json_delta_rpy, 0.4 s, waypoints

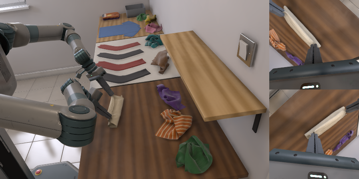R 512 38 817, 45 21 -87, 61 64 47, 2. L 528 227 820, 45 -22 -87, -60 64 -47, 2. Base. Camera 643 -810 1528, 2 83 -56, 99 -10 -11

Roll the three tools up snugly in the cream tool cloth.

{"right": {"position": {"x": -17.4, "y": 0.8, "z": -0.8}, "rotation": {"roll": 0.3, "pitch": -1.3, "yaw": 0.0}, "grip": 0.00}, "left": {"position": {"x": -17.2, "y": 1.8, "z": -1.4}, "rotation": {"roll": 0.1, "pitch": -1.0, "yaw": 0.0}, "grip": 0.00}, "base": {"forward": -0.2, "left": 0.0, "turn_left": 0.0}}
